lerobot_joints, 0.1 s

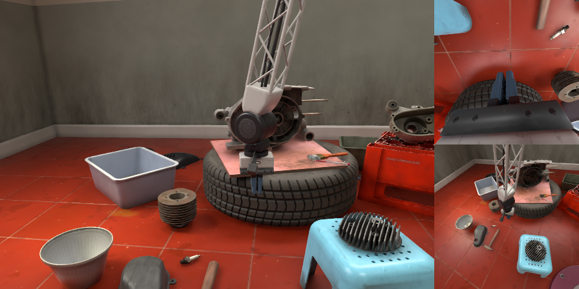R joints -19 52 48 66 1 15 55, 764 260 245, -1 0 -100, 59 80 0, 4. Camera 65 881 643, 79 -55 -27, -58 -82 -3
{"j1.pos": -19.3, "j2.pos": 51.6, "j3.pos": 48.3, "j4.pos": 66.0, "j5.pos": 0.5, "j6.pos": 14.5, "j7.pos": 55.2, "grip.pos": 4}

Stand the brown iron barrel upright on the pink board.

{"j1.pos": -18.9, "j2.pos": 55.4, "j3.pos": 45.1, "j4.pos": 61.4, "j5.pos": -1.0, "j6.pos": 18.1, "j7.pos": 50.4, "grip.pos": 7}
